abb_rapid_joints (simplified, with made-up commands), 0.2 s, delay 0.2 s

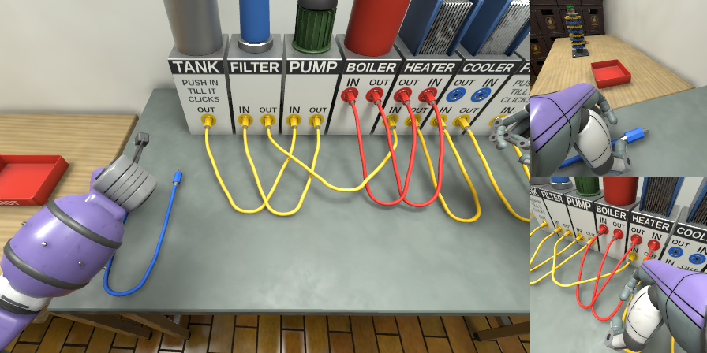R joints 84 89 -64 92 116 -65 -1, 424 -403 191, -26 42 -87, 96 17 -20, 16, tips 17 25 107, 17 68 108, 6 43 74, -10 40 66. L joints 34 37 -27 111 -8 -96 124, 500 316 25, 53 -3 -85, -6 -100 0, 16, tips 17 -25 107, 17 -69 108, 6 -43 75, -10 -40 66. Torso joints 470. Base. Head 0 52. Camera 142 0 501, 62 0 -79, 0 -100 0
T_ROB_R: MoveAbsJ [83.7,88.8,-64.0,92.5,116.4,-65.1,-1.4], v10, fine, tool0;
T_ROB_R: g_MoveTo 15.5;
T_ROB_R: Set_thumb [17.4,25.5,106.5];
T_ROB_R: Set_index [17.1,68.5,107.7];
T_ROB_R: Set_middle [6.3,43.5,74.2];
T_ROB_R: Set_ring [-10.0,40.1,65.9];
T_ROB_L: MoveAbsJ [34.0,36.6,-27.3,111.4,-8.3,-96.0,124.4], v10, fine, tool0;
T_ROB_L: g_MoveTo 15.9;
T_ROB_L: Set_thumb [16.9,-25.1,106.7];
T_ROB_L: Set_index [17.0,-68.7,107.9];
T_ROB_L: Set_middle [6.2,-43.4,74.8];
T_ROB_L: Set_ring [-10.0,-40.2,65.7];
Set_torso [469.6];
Set_base [0.0,0.0,0.0];
Set_head [0.0,51.9];

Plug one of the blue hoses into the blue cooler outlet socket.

T_ROB_R: MoveAbsJ [83.7,88.7,-64.0,92.4,116.4,-65.1,-1.4], v10, fine, tool0;
T_ROB_R: g_MoveTo 15.4;
T_ROB_R: Set_thumb [17.5,25.6,106.5];
T_ROB_R: Set_index [16.9,68.7,107.7];
T_ROB_R: Set_middle [6.3,43.9,73.7];
T_ROB_R: Set_ring [-10.0,40.0,65.9];
T_ROB_L: MoveAbsJ [36.2,33.6,-28.7,102.9,-10.0,-90.5,124.8], v200, fine, tool0;
T_ROB_L: g_MoveTo 16.0;
T_ROB_L: Set_thumb [16.9,-25.0,106.8];
T_ROB_L: Set_index [16.5,-68.7,107.8];
T_ROB_L: Set_middle [6.1,-43.5,74.9];
T_ROB_L: Set_ring [-10.0,-40.2,65.6];
Set_base [-0.2,-0.1,0.0];
Set_head [0.1,51.9];
